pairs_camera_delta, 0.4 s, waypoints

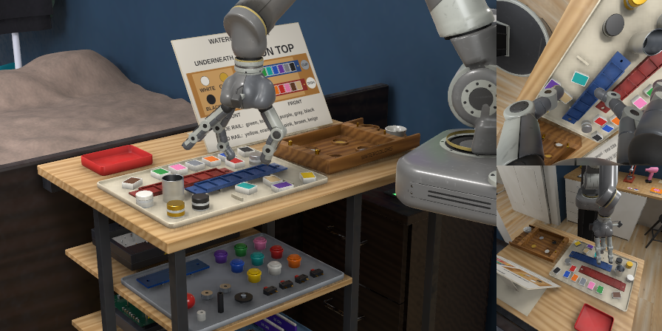R -1 -28 1758, -1 94 34, -95 -12 29, 56, tips 0 -41 176, 30 125 157, 0 39 178, -30 125 157. Camera 639, -1 -95 -33

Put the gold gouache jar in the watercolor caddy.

position x=-113 y=+35 z=-94 rotation rx=-0.4 ry=-0.8 rz=+0.3 grip=+1 thumb thumb_x=+0 thumb_y=+0 thumb_z=+0 index index_x=+0 index_y=+1 index_z=+0 middle middle_x=+0 middle_y=+0 middle_z=+0 ring ring_x=+0 ring_y=+0 ring_z=+0
